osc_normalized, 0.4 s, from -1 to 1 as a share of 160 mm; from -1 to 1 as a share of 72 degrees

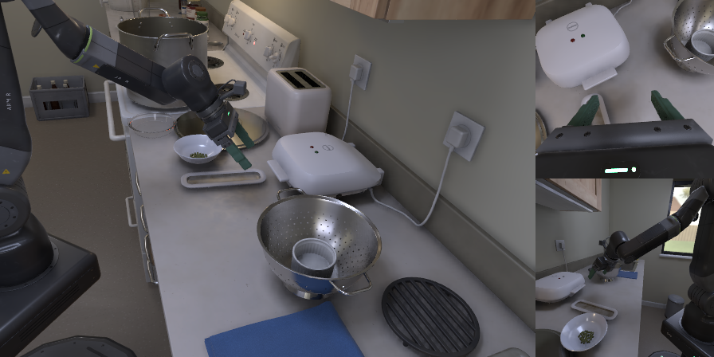R 432 -381 147, 24 -57 -78, -93 -37 -1, 90. Camera -299 -721 618, 78 30 -56, 40 -91 8

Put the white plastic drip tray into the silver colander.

[0.264, 0.382, -0.331, -0.036, -0.010, 0.162, -0.63]
